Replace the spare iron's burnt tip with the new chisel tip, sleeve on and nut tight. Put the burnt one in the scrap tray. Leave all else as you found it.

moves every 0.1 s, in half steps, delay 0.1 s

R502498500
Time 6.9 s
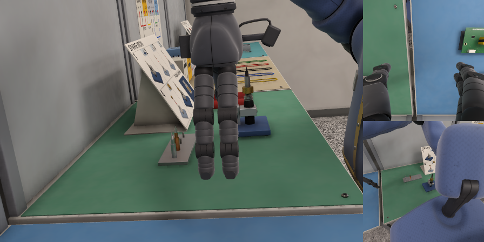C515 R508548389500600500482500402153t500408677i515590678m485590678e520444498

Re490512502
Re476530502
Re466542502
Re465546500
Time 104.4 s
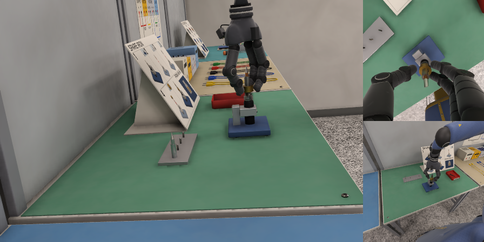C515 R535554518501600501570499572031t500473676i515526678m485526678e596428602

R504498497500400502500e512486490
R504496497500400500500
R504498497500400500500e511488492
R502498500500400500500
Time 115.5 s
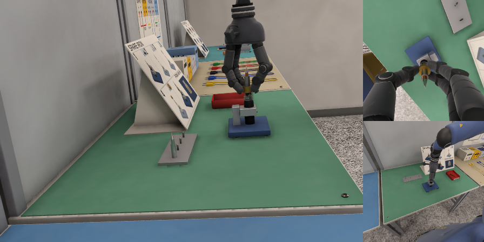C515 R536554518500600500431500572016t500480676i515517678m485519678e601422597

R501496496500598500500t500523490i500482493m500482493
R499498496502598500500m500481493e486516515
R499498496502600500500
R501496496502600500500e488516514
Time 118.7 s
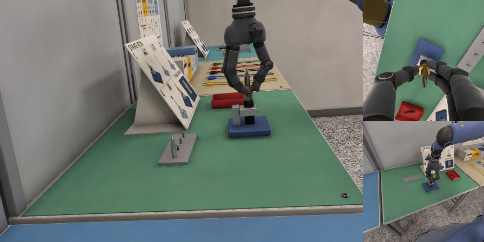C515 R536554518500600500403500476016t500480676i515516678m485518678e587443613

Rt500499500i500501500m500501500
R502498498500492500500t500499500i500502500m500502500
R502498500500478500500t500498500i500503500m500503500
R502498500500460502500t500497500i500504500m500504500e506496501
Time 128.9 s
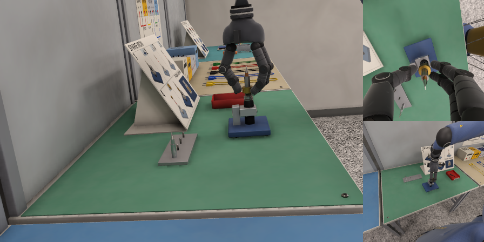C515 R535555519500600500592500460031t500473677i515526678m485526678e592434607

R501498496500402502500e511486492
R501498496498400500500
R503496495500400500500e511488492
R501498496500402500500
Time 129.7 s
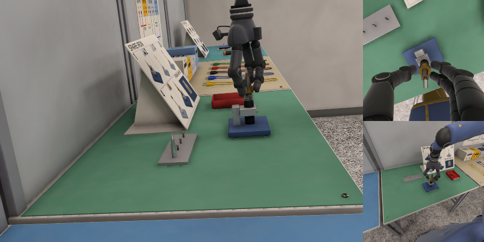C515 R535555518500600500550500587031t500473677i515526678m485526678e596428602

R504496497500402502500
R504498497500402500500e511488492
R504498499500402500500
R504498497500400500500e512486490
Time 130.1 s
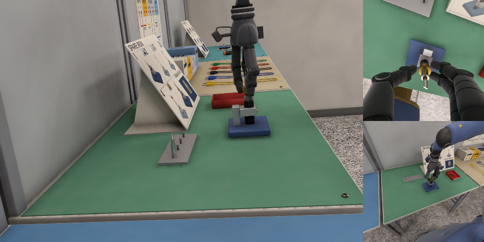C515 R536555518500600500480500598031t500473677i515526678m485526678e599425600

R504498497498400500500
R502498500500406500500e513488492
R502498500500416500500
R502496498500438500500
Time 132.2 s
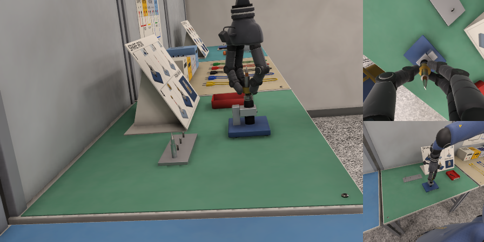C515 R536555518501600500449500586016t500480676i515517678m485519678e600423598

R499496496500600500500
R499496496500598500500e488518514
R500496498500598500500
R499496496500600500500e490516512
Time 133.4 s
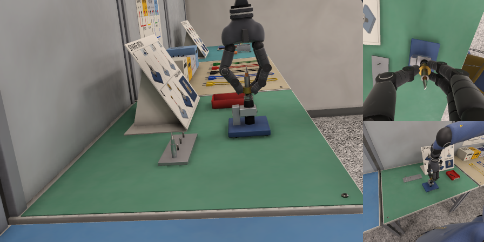C515 R535555519500600500600500491016t500481676i515518678m485519678e593433606

R501496496500600500500
R501496496502598500500e490514510
R501496496500598500500
R501496496500592500500e494514511
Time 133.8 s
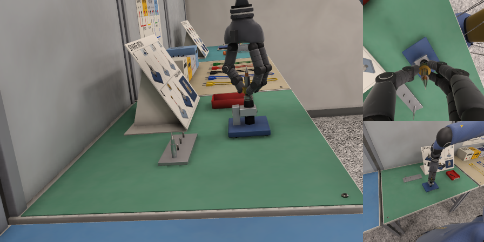C515 R535555519500600500568500427016t500480676i515518678m485519678e591436609

R501496496500584500500
R501496494500572500500
R501496494500568500500e495510507
R501496494500562500500
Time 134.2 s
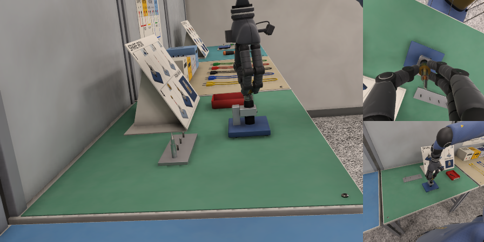C515 R536555519500600500513500401016t500480676i515517678m485519678e590439611

R501496494500556502500
R499496496500550500500
R499496496500548500500e497506505
R499496496500544500500
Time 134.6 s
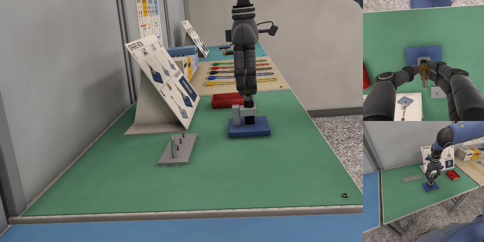C515 R536555519500600500473500404016t500479676i515516677m485519678e589440611

R499496496500540500500
R499498496500534500500i500488495m500478491
R498496498500526500500
R498496498500514500500i500491496
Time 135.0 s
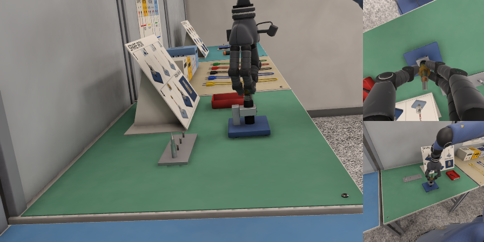C515 R536555518500600500447500415014t500480676i515512676m485520678e588441612

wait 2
Rt500515494i500494498m500485495
Rt500504499i500499500m500496499
Rt500499500i500501500m500501500
Rt500498500i500502500m500502500
Rt500497500i500504500m500503500
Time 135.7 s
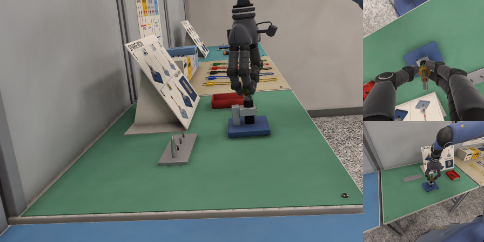C515 R536555518500600500442500419016t500479676i515513677m485522679e588441612

Rt500495500i500508500m500504500
Rt500490500i500518501m500509499
Rt500492500i500520501m500507499
Ri500513501m500504500
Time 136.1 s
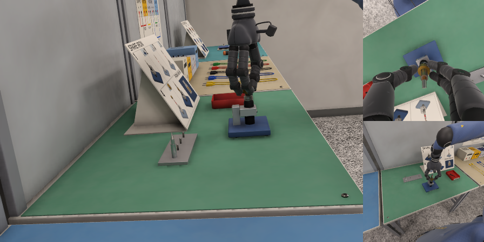C515 R536555518500600500441500419029t500473676i515521677m485527679e588441612

Ri500503500
R503490495i500498500
R504472497
R502450498e526476496
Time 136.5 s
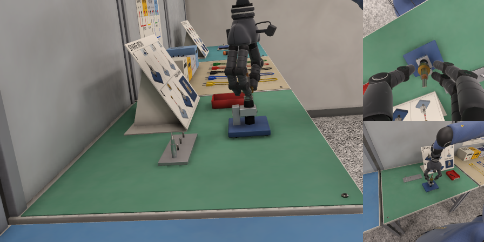C515 R536554518500600500442500419041t500468676i515532678m485531678e588441612

R502432498e535466492
R502420498
R502416498e548454482
R506418497e562440471
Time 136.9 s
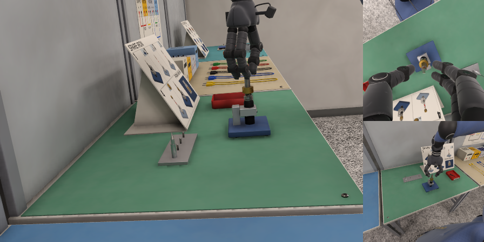C515 R536541518500600500442500419041t500468676i515531678m485531678e595435611

R517422493e561448475
R529434493
R536456496
R532476497502502500500
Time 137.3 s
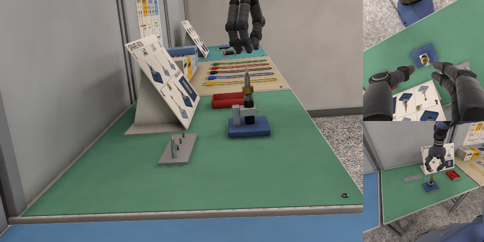C515 R539525518500600500442500419041t500468676i515531678m485531678e607424606

R519490495
R507496495
hold
hold
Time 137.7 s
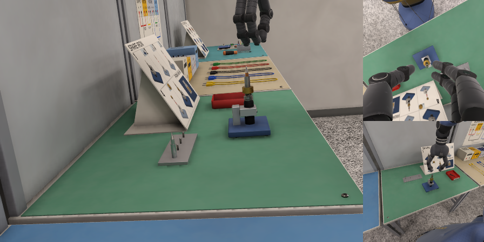C515 R543522518500600500441500419041t500468676i515531678m485531678e610423607

hold
hold
hold
hold
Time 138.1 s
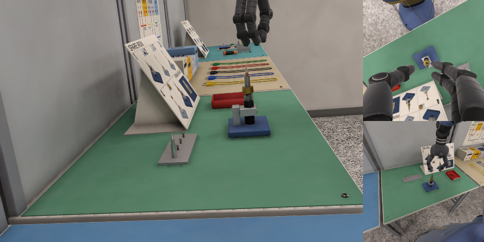C515 R543522518500600500441500419041t500468676i515531678m485531678e610423607

hold
hold
hold
hold
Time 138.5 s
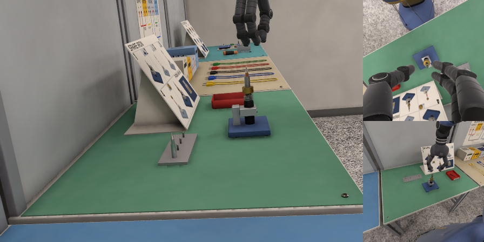C515 R543522518500600500441500419041t500468676i515531678m485531678e610423607

done
